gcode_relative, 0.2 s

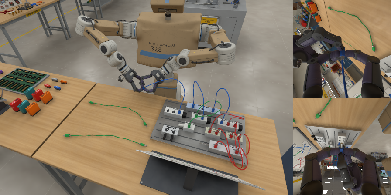R 381 -103 183, 5 62 -78, -100 8 0, 6, tips 0 -13 130, 0 10 130. L 387 -107 188, 40 -73 -55, 5 62 -79, 9, tips 0 14 130, 0 -12 130. Base. Camera 1178 94 871, -72 -16 -68, -18 98 -4

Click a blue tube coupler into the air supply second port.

T1 G91 G1 X0.0 Y0.0 Z0.0 A0.0 B0.0 C0.0 S3.8
T1 M100 (thumb) 0.0 -12.1 6.1
T1 M100 (index) 0.0 19.0 13.1
T2 G91 G1 X0.0 Y0.0 Z0.0 A0.0 B0.0 C0.0 S0.0
T2 M100 (thumb) 0.0 -1.6 -0.8
T2 M100 (index) 0.0 2.3 -0.9
